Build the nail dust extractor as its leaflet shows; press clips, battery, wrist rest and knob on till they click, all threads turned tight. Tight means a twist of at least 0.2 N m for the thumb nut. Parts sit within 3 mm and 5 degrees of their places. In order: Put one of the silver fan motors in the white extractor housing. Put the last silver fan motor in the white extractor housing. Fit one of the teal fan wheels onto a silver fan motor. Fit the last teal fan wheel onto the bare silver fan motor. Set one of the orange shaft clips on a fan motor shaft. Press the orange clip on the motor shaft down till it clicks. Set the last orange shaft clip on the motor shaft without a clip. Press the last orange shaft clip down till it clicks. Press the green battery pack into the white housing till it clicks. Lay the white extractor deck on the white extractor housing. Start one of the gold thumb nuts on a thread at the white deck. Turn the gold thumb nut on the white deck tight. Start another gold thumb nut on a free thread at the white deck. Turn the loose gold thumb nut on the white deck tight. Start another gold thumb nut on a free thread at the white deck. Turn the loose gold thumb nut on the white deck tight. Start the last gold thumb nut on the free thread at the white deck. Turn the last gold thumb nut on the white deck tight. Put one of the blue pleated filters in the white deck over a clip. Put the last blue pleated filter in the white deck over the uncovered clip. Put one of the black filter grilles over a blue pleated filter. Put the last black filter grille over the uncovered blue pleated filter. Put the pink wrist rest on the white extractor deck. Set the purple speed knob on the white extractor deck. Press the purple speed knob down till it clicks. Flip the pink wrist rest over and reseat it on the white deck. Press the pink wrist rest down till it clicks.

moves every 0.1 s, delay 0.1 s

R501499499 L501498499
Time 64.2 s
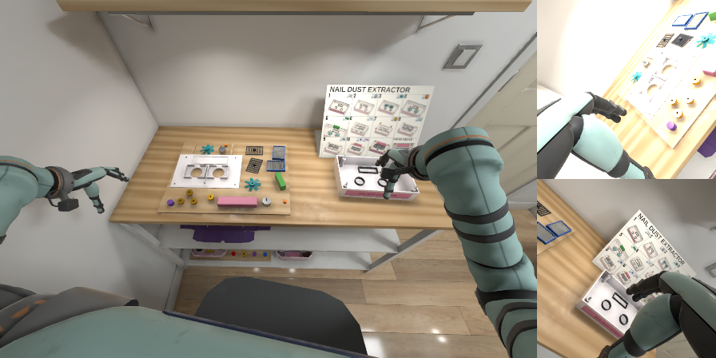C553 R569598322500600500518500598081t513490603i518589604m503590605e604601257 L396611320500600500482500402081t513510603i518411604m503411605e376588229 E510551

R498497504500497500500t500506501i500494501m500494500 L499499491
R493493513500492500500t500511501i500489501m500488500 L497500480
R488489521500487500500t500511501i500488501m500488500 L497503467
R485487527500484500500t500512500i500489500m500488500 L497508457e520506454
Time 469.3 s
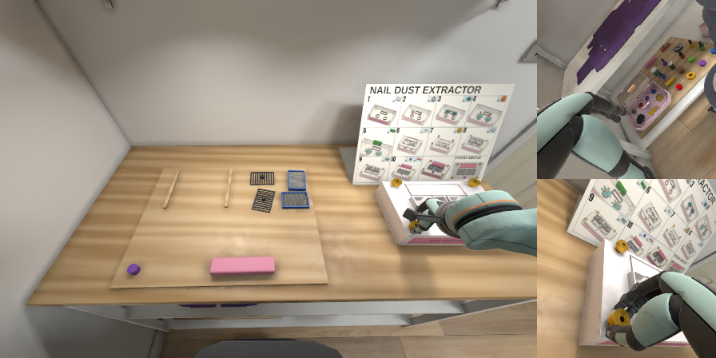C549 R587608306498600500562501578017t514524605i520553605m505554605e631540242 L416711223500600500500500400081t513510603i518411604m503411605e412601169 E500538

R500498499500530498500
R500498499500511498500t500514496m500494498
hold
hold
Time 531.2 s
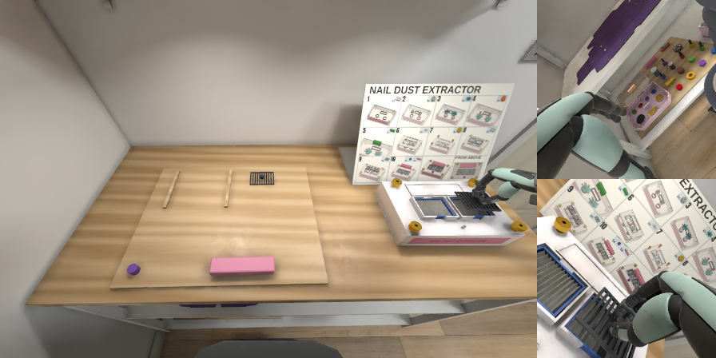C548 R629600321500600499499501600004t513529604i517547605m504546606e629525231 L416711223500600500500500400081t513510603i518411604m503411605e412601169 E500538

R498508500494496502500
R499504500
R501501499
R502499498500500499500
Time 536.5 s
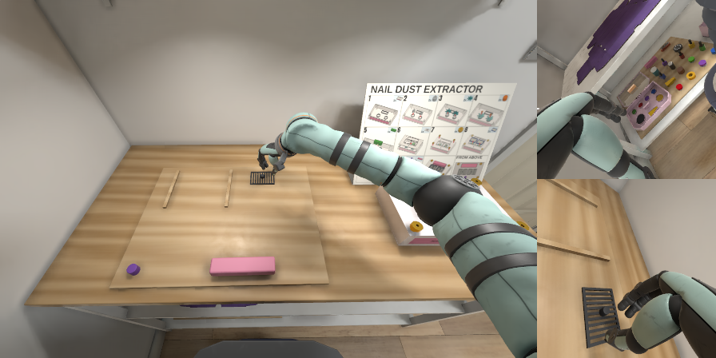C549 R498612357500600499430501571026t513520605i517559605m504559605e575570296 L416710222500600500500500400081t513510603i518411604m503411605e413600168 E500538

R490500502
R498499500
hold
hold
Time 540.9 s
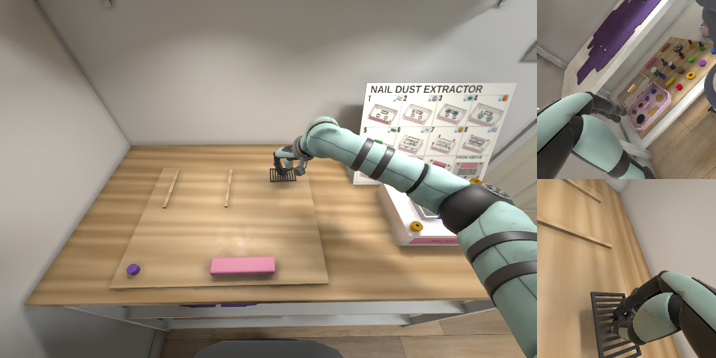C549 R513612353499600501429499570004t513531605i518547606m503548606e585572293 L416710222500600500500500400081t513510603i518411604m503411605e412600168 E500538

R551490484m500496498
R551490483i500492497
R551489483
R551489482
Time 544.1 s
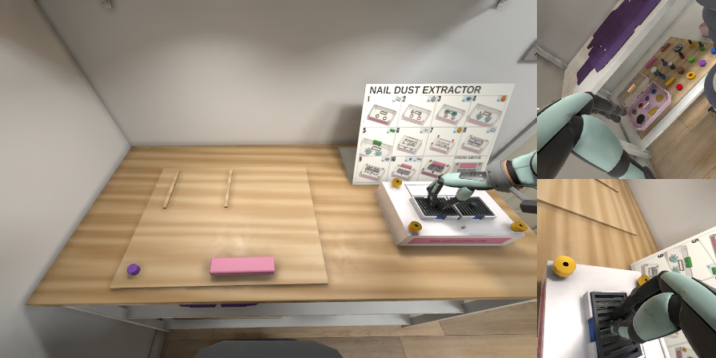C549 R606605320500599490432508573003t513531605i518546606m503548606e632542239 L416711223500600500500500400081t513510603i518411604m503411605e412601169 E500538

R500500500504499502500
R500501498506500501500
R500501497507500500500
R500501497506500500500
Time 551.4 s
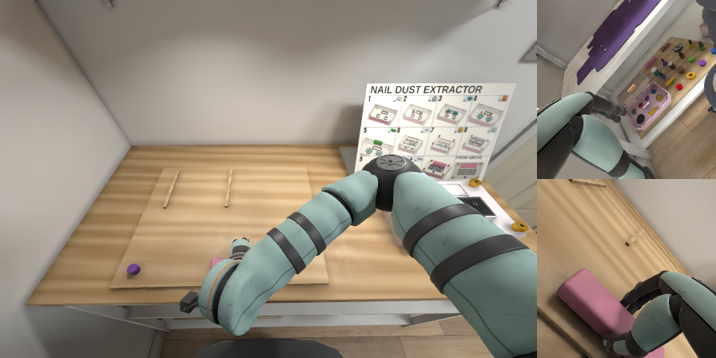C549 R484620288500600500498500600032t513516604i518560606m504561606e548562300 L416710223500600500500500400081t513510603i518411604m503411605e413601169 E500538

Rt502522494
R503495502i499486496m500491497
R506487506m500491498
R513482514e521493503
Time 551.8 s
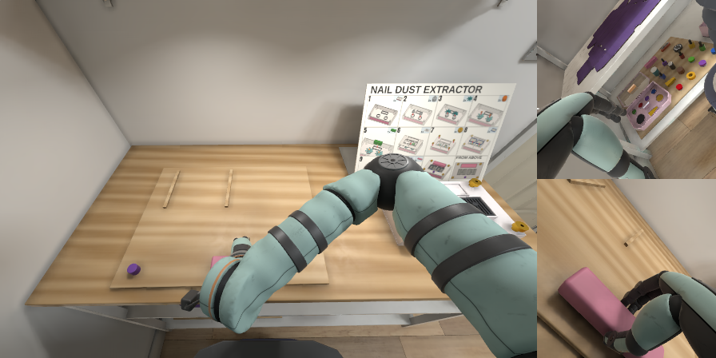C549 R485618289500600500498500600031t513518604i518560605m504561605e549562300 L416710222500600500500500400081t513510603i518411604m503411605e413601169 E500538

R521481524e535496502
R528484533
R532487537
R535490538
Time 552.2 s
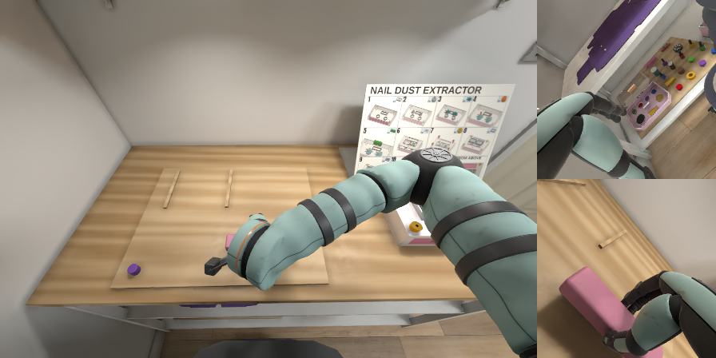C549 R494612301500600500498500600030t513517604i517560605m504561606e563559301 L416711223500600500500500400081t513510603i518411604m503411605e413601169 E500538

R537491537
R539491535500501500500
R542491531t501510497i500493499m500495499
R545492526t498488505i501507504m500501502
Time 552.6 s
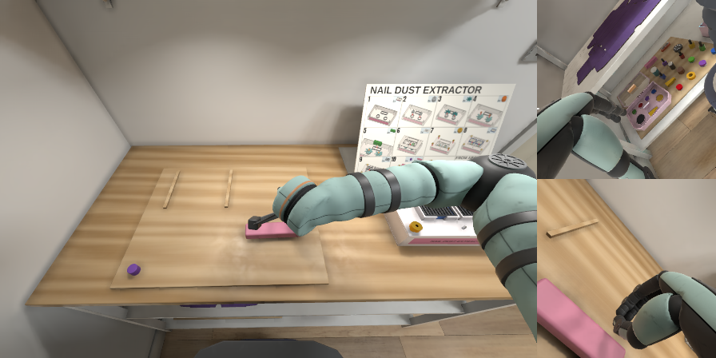C549 R511608317500600499499501600001t515537599i517547602m504552603e584559297 L416711223500600500500500400081t513510603i518411604m503411605e412601169 E500538

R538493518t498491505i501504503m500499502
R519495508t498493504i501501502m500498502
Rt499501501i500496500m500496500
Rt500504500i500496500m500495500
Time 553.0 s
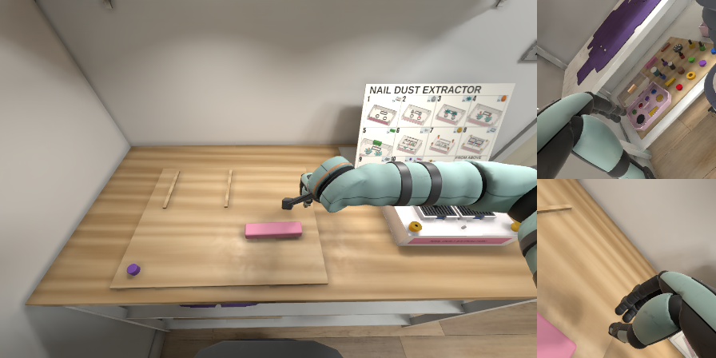C549 R523606324500600499498501600010t513528604i518550605m504551606e597557290 L416710223500600500500500400081t513510603i518411604m503411605e412601169 E500538

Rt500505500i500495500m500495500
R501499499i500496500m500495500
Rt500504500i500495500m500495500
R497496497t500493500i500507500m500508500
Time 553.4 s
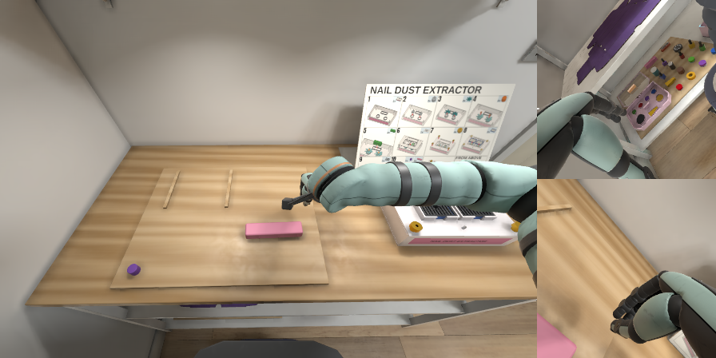C549 R523606324500600499499501600000t513533604i518545605m504545605e598557290 L416711223500600500500500400081t513510603i518411604m503411605e412601169 E500538

R489493493t500486500i500514500m500515500
R479496487t500481500i500519500m500519500
R471504481500499500500t500480500i500520500m500519500
R468509479500498500500i500514500m500514500
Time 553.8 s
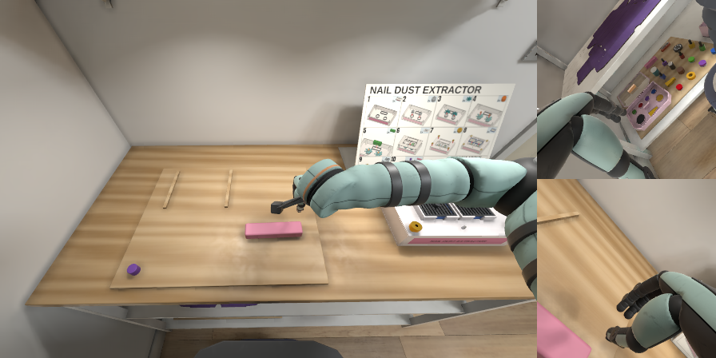C549 R517606320500600500498500600028t513519605i518559606m504560606e593556293 L416711223500600500500500400081t513510603i518411604m503411605e412601169 E500538

R469511481
R474509484501499500500
R481507487
R489505491
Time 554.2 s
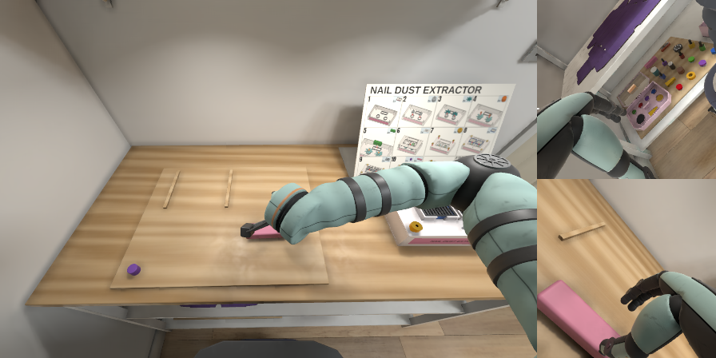C549 R504610313501600500496500600049t513509604i518570606m504571606e580560298 L416711223500600500500500400081t513510603i518411604m503411605e413601169 E500538

R496501496
R500499498
hold
hold
R501503499500499500500
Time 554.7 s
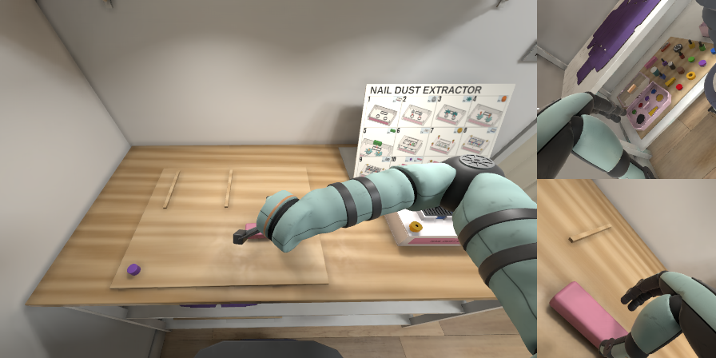C549 R502612311500600500496500600050t513508604i518570606m504571606e576561299 L416711223500600500500500400081t513510603i518411604m503411605e412601169 E500538

R501507499
R501510499
R501511499
R501510499
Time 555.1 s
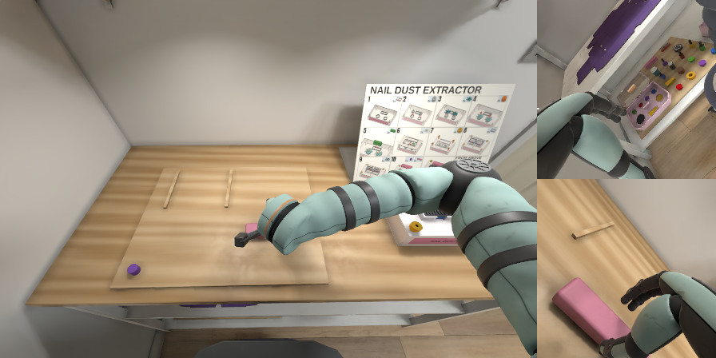C549 R502615311501600500496500600050t513508604i518570606m504571606e577563298 L416711223500600500500500400081t513510603i518411604m503411605e412601169 E500538

R501509499500500501500
R500507499
R500504499
R501502499
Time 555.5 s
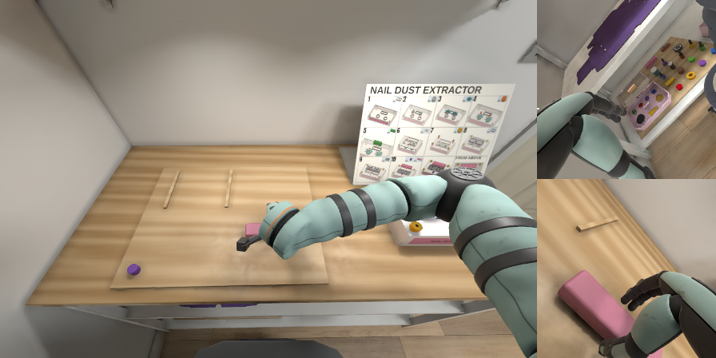C549 R502619311500600500496500600050t513508604i518570606m504571606e577567297 L416711223500600500500500400081t513510603i518411604m503411605e412601169 E500538

hold
hold
hold
Rt500506500i500495500m500495500
hold
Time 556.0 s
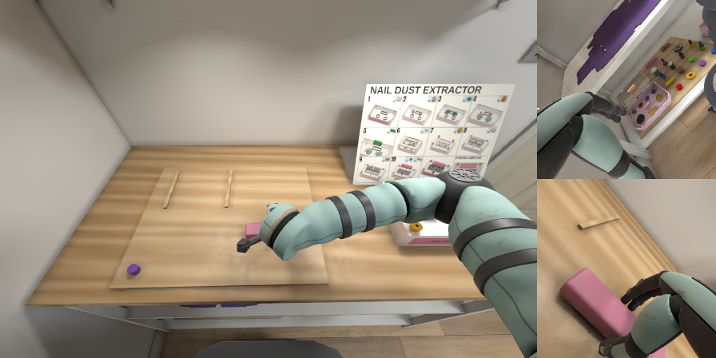C549 R502620311500600500496500600049t513508604i518570606m504571606e577567297 L416711223500600500500500400081t513510603i518411604m503411605e412601169 E500538

Rm500495500
Rt500504500i500495500m500494500
Rt500504500i500494500m500495500
Rt500504500m500494500
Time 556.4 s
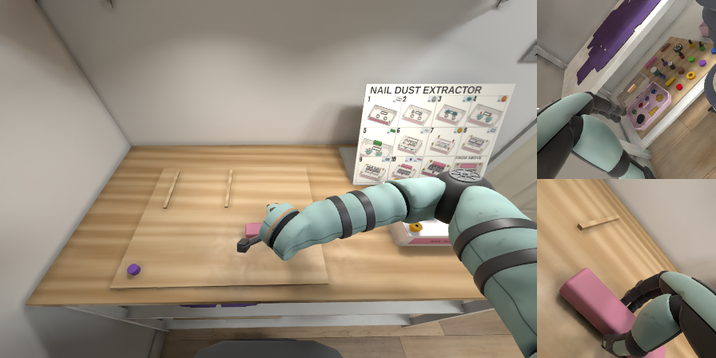C549 R502620311500600500496500600037t513515604i518564606m504564606e577567297 L416711223500600500500500400081t513510603i518411604m503411605e412601169 E500538

Rt500504500i500494500m500494500
Rt500501500i500498500m500499500
Rt501509499i500494499m500498499
Rt501517496i499490497m500496498
Rt502522494i499487496m500494497
Rm500494498
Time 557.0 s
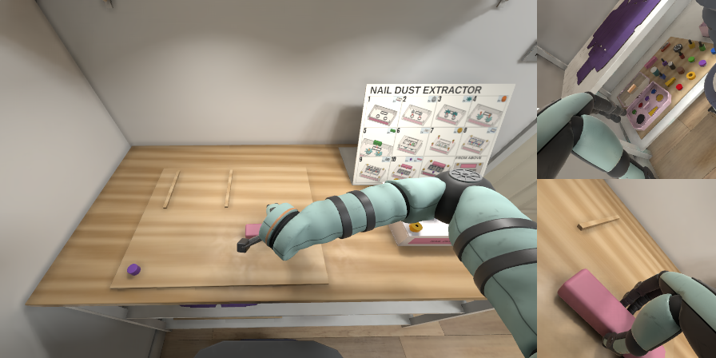C549 R502620311500600500496500600032t513516605i518560606m504561606e577567297 L416711223500600500500500400081t513510603i518411604m503411605e412601169 E500538

R502493501t502521494i500485496m500492497
R504484504m500492498
R510480511
R520480521
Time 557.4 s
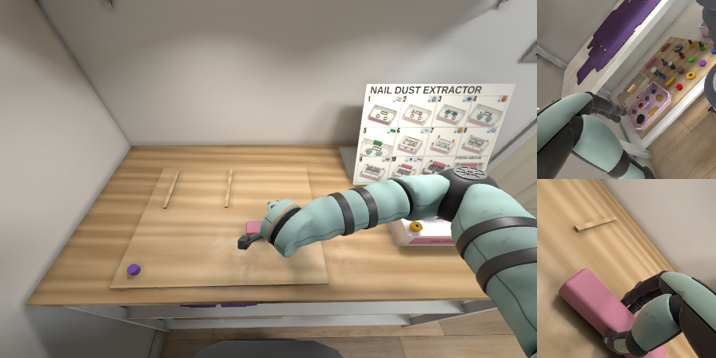C549 R503617312500600500496500600031t513517604i518560605m503561605e578565297 L416711223500600500500500400081t513510603i518411604m503411605e412601169 E500538

R531482527
R540486526
R546488520500501500500
R549488514
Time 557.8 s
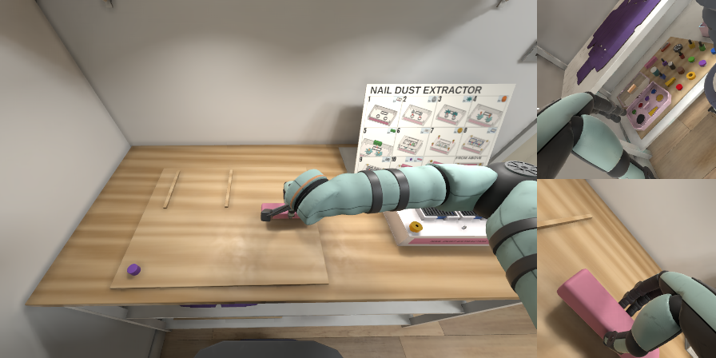C549 R515610322500600500496500600031t513517604i518560605m503561605e591560293 L416711223500600500500500400081t513510603i518411604m503411605e412601169 E500538

R550488510
R551489508
R551489506
R551489505
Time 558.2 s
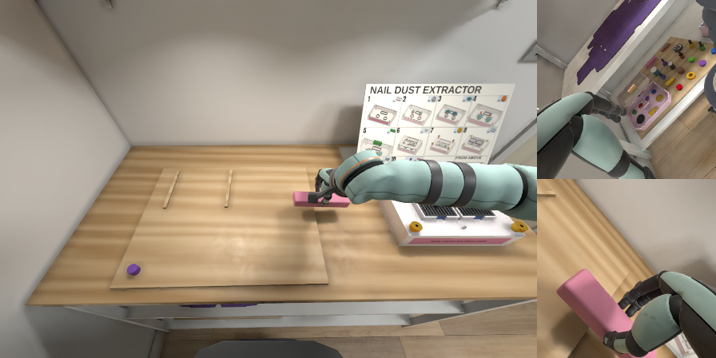C549 R537606328500600500496500600030t513517604i518560605m503560605e609554281 L416710223500600500500500400081t513510603i518411604m503411605e412601169 E500538

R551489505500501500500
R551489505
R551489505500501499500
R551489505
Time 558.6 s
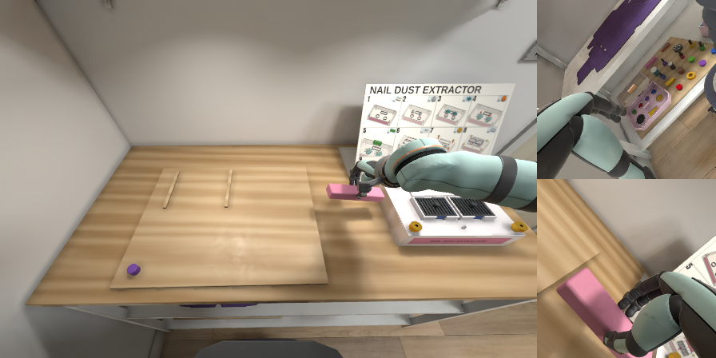C549 R560602330499600500497500600030t513517604i518560605m503560605e622547266 L416710223500600500500500400081t513510603i518411604m503411605e412601169 E500538

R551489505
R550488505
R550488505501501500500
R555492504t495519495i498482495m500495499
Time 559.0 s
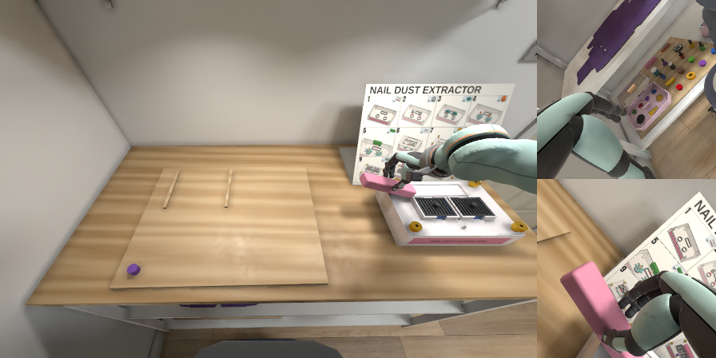C548 R582597333499600500497500600029t517518604i519562606m503558605e628539252 L416711223500600500500500400081t513510603i518411604m503411605e412601169 E500538

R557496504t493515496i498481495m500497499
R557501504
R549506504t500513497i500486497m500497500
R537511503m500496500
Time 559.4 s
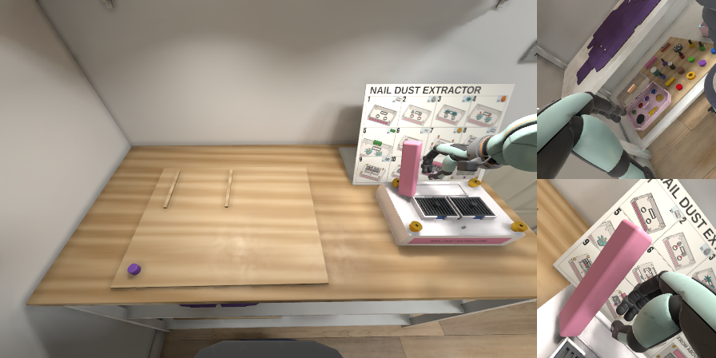C548 R605594336499600500498500600005t512532600i517548602m503553603e630535244 L416711223500600500500500400081t513510603i518411604m503411605e412601169 E500538

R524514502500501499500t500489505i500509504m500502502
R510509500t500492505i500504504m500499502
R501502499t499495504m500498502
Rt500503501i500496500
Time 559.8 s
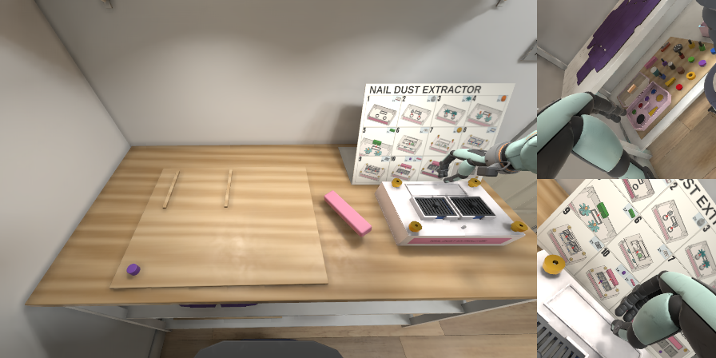C549 R617599337499600500499500600009t513529604i518551605m503552605e630536243 L416710223500600500500500400081t513510603i518411604m503411605e412601169 E500538

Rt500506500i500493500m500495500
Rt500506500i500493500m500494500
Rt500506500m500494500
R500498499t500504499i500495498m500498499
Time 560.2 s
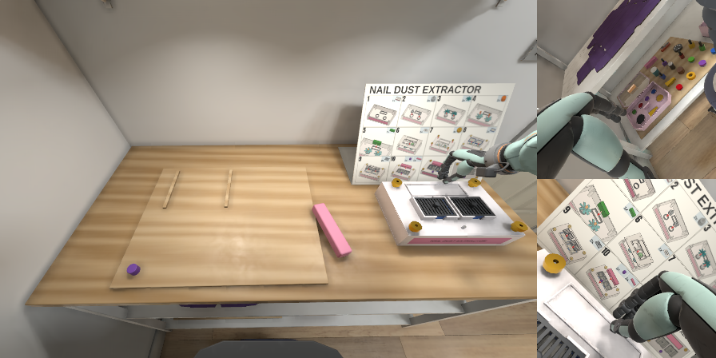C549 R617600337500600500499500600000t513533605i518545606m503547606e630537244 L416710223500600500500500400081t513510603i518411604m503411605e412601169 E500538

R496496498500497500500t500501499i500498499m500502499
R488491495501490500500t500491500i500509501m500512500
R481490493501485500500t500478500i501522501m500521501
R476494491500483500500t500475500i500526500m500523500
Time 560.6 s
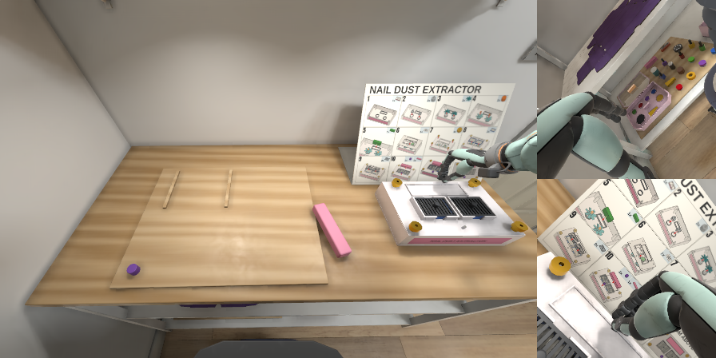C549 R614598336500600500492500600000t512533605i518545606m503547605e630536243 L416710223500600500500500400081t513510603i518411604m503411605e412601169 E500538

R474499491500482501500
R474501491501481501500
R474503491501481500500m500503500
R474504490500482500500
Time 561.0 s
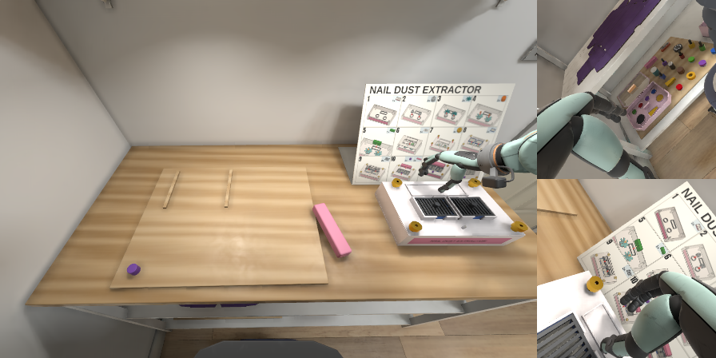C549 R604598332499600501466499594047t512510605i518569606m503569605e630536242 L416711223500600500500500400081t513510603i518411604m503411605e412601169 E500538

R474504490500482500500
R474504491501482500500
R474504491501482501500
R474504491500482501500
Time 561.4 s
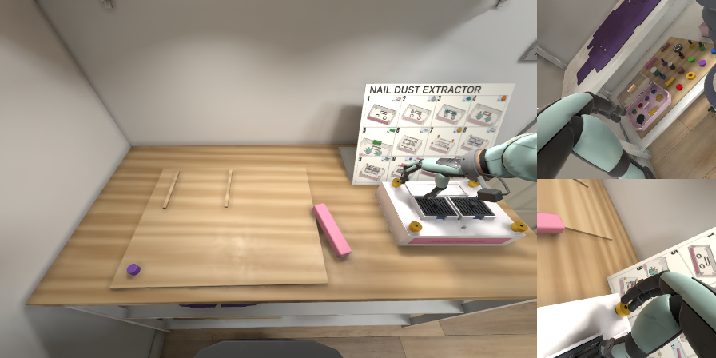C549 R593601329500600502441498581049t512509605i518570606m503570605e630538244 L416711223500600500500500400081t513510603i518411604m503411605e412601169 E500538

R474504491500482500500
R474504490501482500500
R474504490501482500500
R474504491500482500500
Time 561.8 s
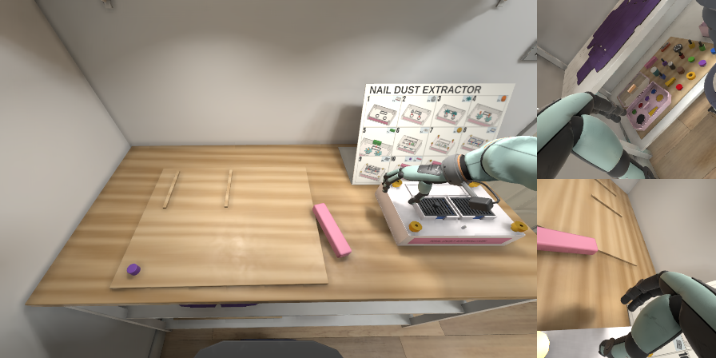C549 R581603325499600502421498561049t512508605i518570606m503570605e630542247 L416710223500600500500500400081t513510603i518411604m503411605e412601169 E500538

R474504491500482500500
R475504491501482500500
R475504491501482500500e495509514
R474504490501482499500
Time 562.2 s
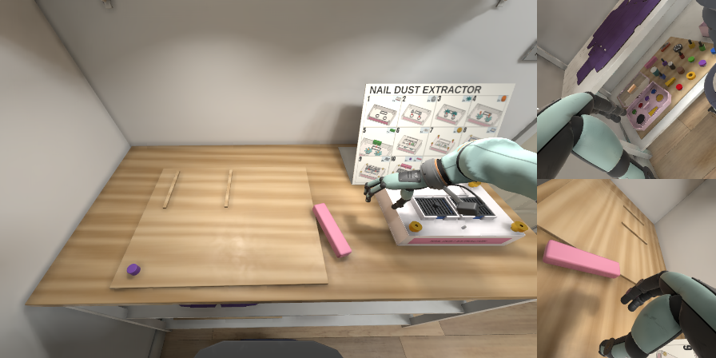C549 R570606321498600503407497537049t512508605i518570606m503570605e629547252 L416711223500600500500500400081t513510603i518411604m503411605e412601169 E500538

R474504490501482499500
R474504490501481500500
R474505491500482500500
R474505491500482500500
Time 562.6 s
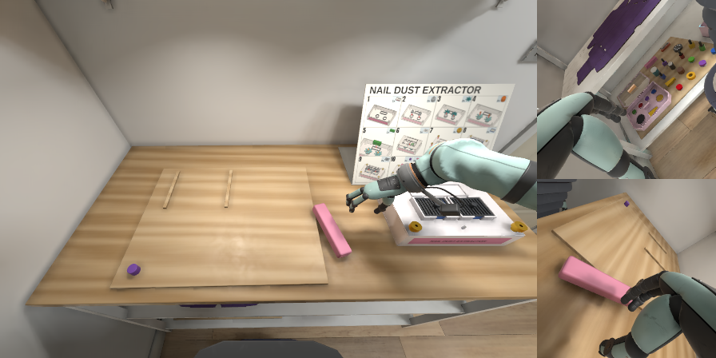C548 R559609317498600504400498510049t512508605i518570606m503570605e626552259 L416711223500600500500500400081t513510603i518411604m503411605e412601169 E500538

R474505491501482499500
R475504491501482499500
R476504491501483500500
R478504491501484500500
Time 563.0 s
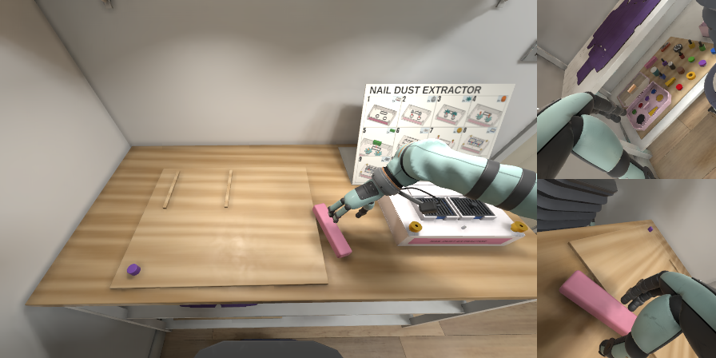C549 R548611314498600504402499482049t512508605i518570606m503570605e621558267 L416711223500600500500500400081t513510603i518411604m503411605e412601169 E500538

R484502493500488499500
R492500497500495500500
hold
hold
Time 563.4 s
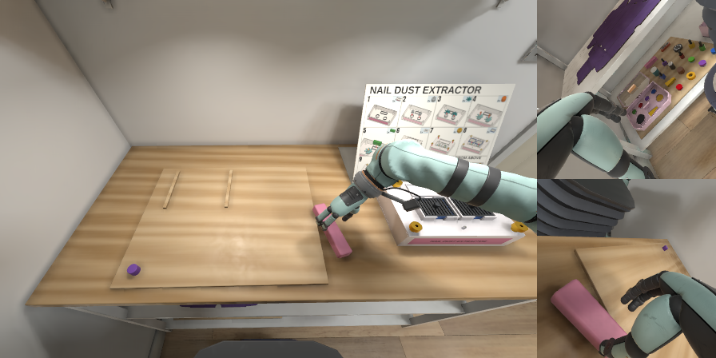C549 R541613312498600505406500465049t512508605i518570606m503570605e616561273 L416711223500600500500500400081t513510603i518411604m503411605e412601169 E500538

R501498499500500500500
R500499499
R500501499
R500505499500502500500
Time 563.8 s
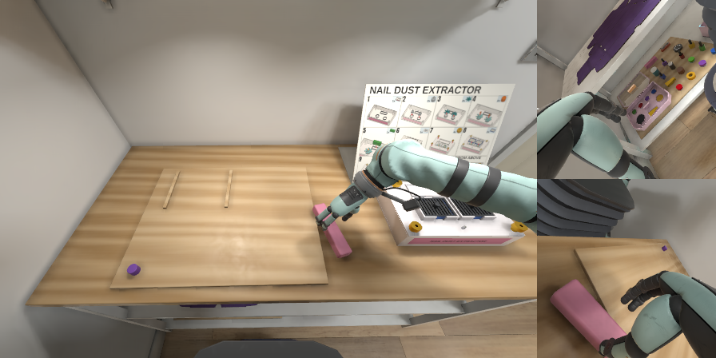C548 R541613312498600505406500465049t512508605i518570606m503570605e616561273 L416711223500600500500500400081t513510603i518411604m503411605e412601169 E500538

R500508499500503500500
R501511499500504501500
R501511500501504501500
R500510500
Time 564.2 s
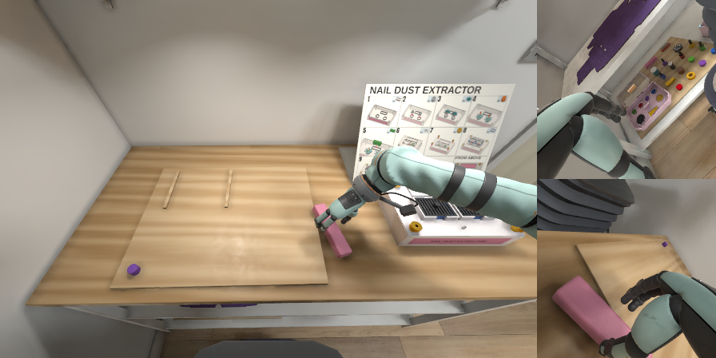C549 R541617312497600504405499469049t512508605i518570606m503570605e617563272 L416711223500600500500500400081t513510603i518411604m503411605e412601169 E500538

R500508499
R500505499
R500503499
R500501499
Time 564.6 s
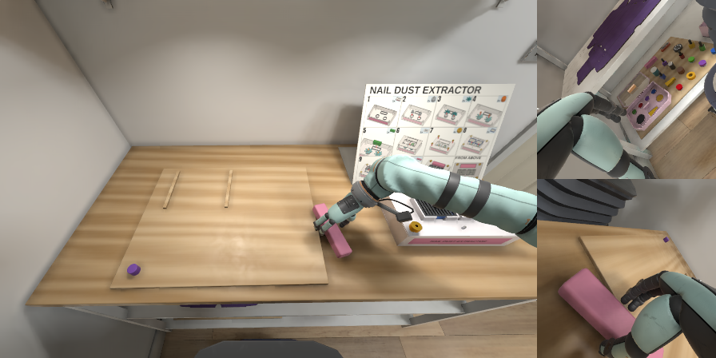C549 R541621312497600505404499471049t512508605i518570606m503570605e617566271 L416711223500600500500500400081t513510603i518411604m503411605e412601169 E500538

hold
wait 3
R499498499
hold
R499499499
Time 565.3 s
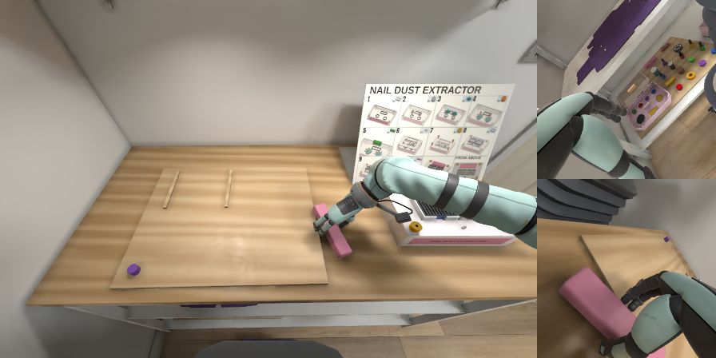C548 R541622312497600505404499471049t512508605i518570606m503570605e616566271 L416711223500600500500500400081t513510603i518411604m503411605e412601169 E500538

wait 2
Rt500503500i500499500m500498500
Rt500506500i500496500m500495500
hold
Rt500505500i500496500m500495500
Rt500504500i500494500m500495500
